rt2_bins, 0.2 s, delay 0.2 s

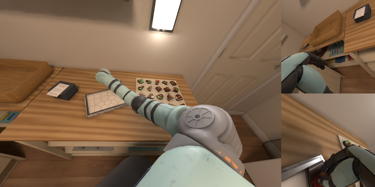R 616 -314 39, 0 0 -100, 13 -99 0, 8, tips 13 27 105, 20 47 105, 5 48 105. L 375 418 302, 0 0 -100, -100 0 0, 81, tips 13 10 103, 18 -89 104, 3 -90 105. Base. Head -42 42. Camera 124 -54 578, 46 -50 -73, -67 -74 9

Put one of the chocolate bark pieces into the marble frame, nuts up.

0 128 128 128 128 128 128 208 129 127 128 128 129 128 128 130 128 128 128 128 128 128 128 0 128 128 128 128 128 128 128 128 128 128 128 128 128 128
